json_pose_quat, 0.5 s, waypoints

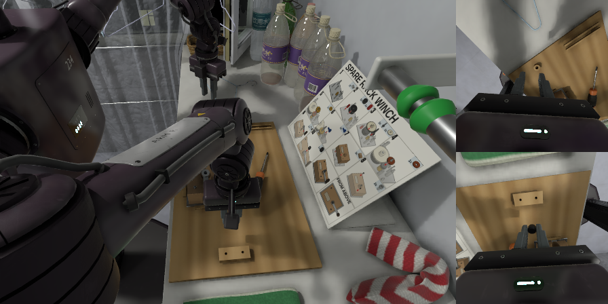R 444 -169 102, 0 0 -100, -100 2 0, 17. L 411 270 155, 0 0 -100, 76 -65 0, 28. Base. Camera 411 -460 626, 6 69 -72, 100 -9 0
{"right": {"position": [0.444, -0.169, 0.102], "rotation": [0.001, -0.701, 0.713, 0.002], "gripper": 0.017}, "left": {"position": [0.411, 0.270, 0.155], "rotation": [0.000, 0.908, 0.419, 0.000], "gripper": 0.028}, "base": [0.000, 0.000, 0.000]}

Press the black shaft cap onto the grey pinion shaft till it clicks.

{"right": {"position": [0.420, -0.097, 0.152], "rotation": [0.002, -0.671, 0.741, 0.002], "gripper": 0.000}, "left": {"position": [0.412, 0.270, 0.155]}}
